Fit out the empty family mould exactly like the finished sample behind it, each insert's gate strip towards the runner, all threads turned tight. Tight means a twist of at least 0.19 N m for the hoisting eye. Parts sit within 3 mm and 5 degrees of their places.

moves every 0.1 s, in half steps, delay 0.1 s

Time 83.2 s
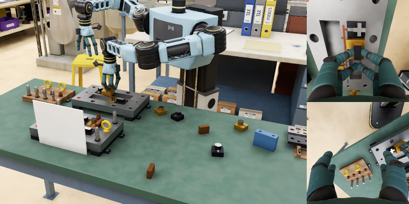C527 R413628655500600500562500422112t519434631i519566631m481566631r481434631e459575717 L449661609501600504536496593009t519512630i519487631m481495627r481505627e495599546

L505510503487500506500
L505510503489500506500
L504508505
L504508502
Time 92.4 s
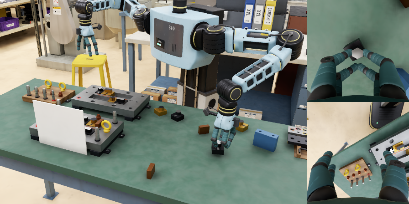C527 R414628655500600500562500422112t519434631i519566631m481566631r481434631e459575716 L565669500500600500560500580017t519516630i519482631m481495626r481505626e624584537

L449358498502504499500e497512487
L419362497502506499500
L381396494503506500500t500477489i500536478
L352434493503506500500
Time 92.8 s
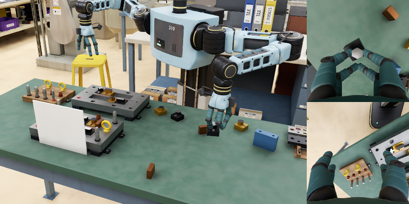C527 R414628655500600500562500422112t519434631i519566631m481566631r481434631e459576716 L556647500501600500562500578017t519516630i519482631m481495626r481505626e624585536

L331466499503506500500
L320484508503506500500
L320492521503506500500
L322496533501508502500
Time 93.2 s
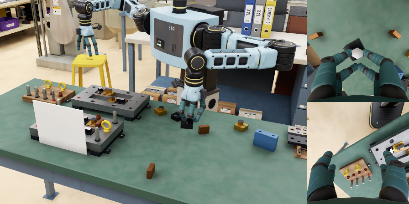C527 R414628655500600500562500422112t519434631i519566631m481566631r481434631e459576716 L530642499502600502565497576017t519516630i519482631m481495626r481505626e608587512

Re501500502 L325498546501508502500e328508414
L328498559503508503500
L334498572503508503500
L341496587503508503500
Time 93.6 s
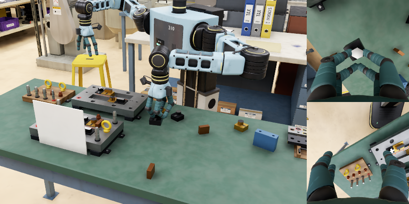C527 R413628655500600500562500422112t519434631i519566631m481566631r481434631e459575717 L502642506503600503568496573017t519516630i519482631m481495626r481505626e580589497

L352496604503508503500
L365496619503508503500
L381498635503508503500e343500526
L396498648503508503500e354496537
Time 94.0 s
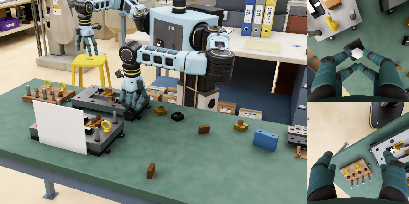C527 R413628655500600500562500422112t519434631i519566631m481566631r481434631e459575717 L479642522503600505571494570017t519516630i519482631m481495626r481505626e553590494

L414498657503508503500
L429498665503508503500
L444498671503508503500
L456498673503506503500
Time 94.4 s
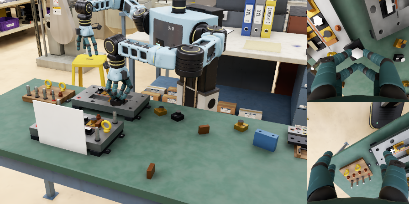C527 R413628655500600500562500422112t519434631i519566631m481566631r481434631e459575717 L464642547503600505574494567017t519516630i519482631m481495626r481505626e529589501

L470498678504506502500
L481498679504506502500
L490504679504506502500
L497516676504506502500
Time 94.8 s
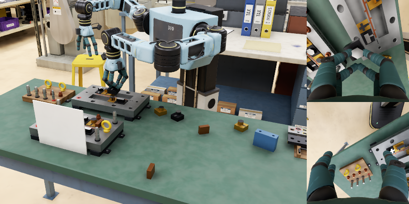C527 R413628655500600500562500422112t519434631i519566631m481566631r481434631e459576717 L459642575504600506576493564017t519516630i519482631m481495626r481505626e512590514

L504546655
L509572627504504502500
L509582583503504503500
L507572546
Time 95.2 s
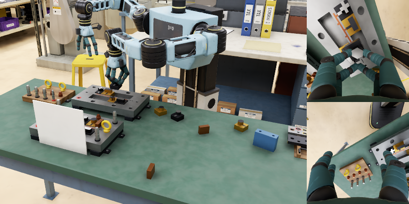C527 R413629655500600500562500422112t519434631i519566631m481566631r481434631e459576717 L459650599505600507578492562017t519516630i519482631m481495626r481505626e500593530

L504548517
hold
hold
hold
